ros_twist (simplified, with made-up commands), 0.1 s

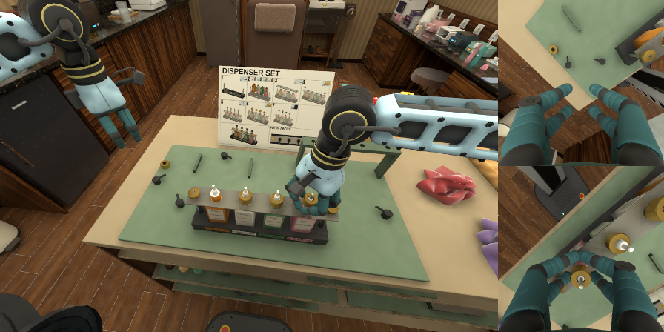R 371 -86 172, -7 5 -100, 64 77 0, 0, tips 18 -8 128, 19 5 126, -19 20 131, -19 -22 131. L 446 347 259, 0 0 -100, -65 -76 0, 23, tips 19 19 131, 19 -20 131, -19 -20 131, -19 20 131. Base. Camera 132 11 547, 66 9 -74, 13 -99 0

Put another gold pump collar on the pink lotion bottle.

right_twist: {linear: {x: -0.001, y: -0.001, z: -0.006}, angular: {x: 0.00, y: 0.00, z: 0.00}}
right_gripper: {position: 0.000}
right_thumb: {thumb_x: 0.000, thumb_y: 0.000, thumb_z: 0.000}
right_index: {index_x: 0.000, index_y: 0.000, index_z: 0.000}
right_middle: {middle_x: 0.000, middle_y: 0.000, middle_z: 0.000}
right_ring: {ring_x: 0.000, ring_y: 0.000, ring_z: 0.000}
left_twist: {linear: {x: 0.000, y: 0.000, z: 0.000}, angular: {x: 0.00, y: 0.00, z: 0.00}}
left_gripper: {position: 0.023}
left_thumb: {thumb_x: 0.000, thumb_y: 0.000, thumb_z: 0.000}
left_index: {index_x: 0.000, index_y: 0.000, index_z: 0.000}
left_middle: {middle_x: 0.000, middle_y: 0.000, middle_z: 0.000}
left_ring: {ring_x: 0.000, ring_y: 0.000, ring_z: 0.000}
cmd_vel: {linear: {x: 0.000, y: 0.000}, angular: {z: 0.00}}
